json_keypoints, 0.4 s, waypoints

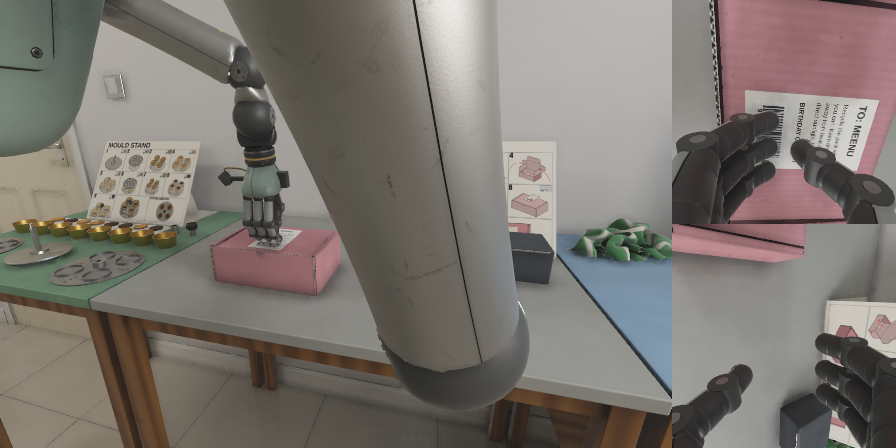R 573 -163 961, 58 10 -81, 80 14 59, 50, tips 0 -35 145, 23 33 147, 0 33 146, -23 33 147. L 560 64 889, 11 0 -99, 99 6 11, 10, tips 0 15 145, 23 -13 147, 0 -13 147, -23 -13 146. Base. Camera -16 -313 1121, 88 35 -31, 36 -93 -2
{"right": {"points": [503.7, -174.5, 1058.6, 545.3, -167.8, 940.9, 600.9, -158.0, 981.8], "thumb": [0.0, -34.7, 145.3], "index": [23.0, 33.2, 146.8], "middle": [0.0, 32.8, 146.5], "ring": [-23.0, 33.1, 146.5]}, "left": {"points": [547.1, 63.9, 1008.5, 574.5, 65.1, 890.7, 545.2, 63.2, 887.6], "thumb": [0.0, 14.6, 144.8], "index": [23.0, -13.0, 146.6], "middle": [0.0, -12.7, 146.8], "ring": [-23.0, -13.1, 146.3]}, "base": [0.0, 0.0, 0.000]}

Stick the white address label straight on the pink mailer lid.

{"right": {"points": [503.4, -174.5, 1058.6, 545.0, -167.8, 940.9, 600.9, -158.0, 982.1], "thumb": [0.0, -34.9, 145.3], "index": [23.0, 33.4, 146.8], "middle": [0.0, 33.5, 146.4], "ring": [-23.0, 33.3, 146.5]}, "left": {"points": [536.7, 62.6, 996.6, 564.8, 64.1, 879.0, 534.5, 62.2, 875.7], "index": [23.0, -13.3, 146.4], "middle": [0.0, -12.8, 146.1], "ring": [-23.0, -13.4, 146.4]}, "base": [-0.3, 0.4, 0.000]}
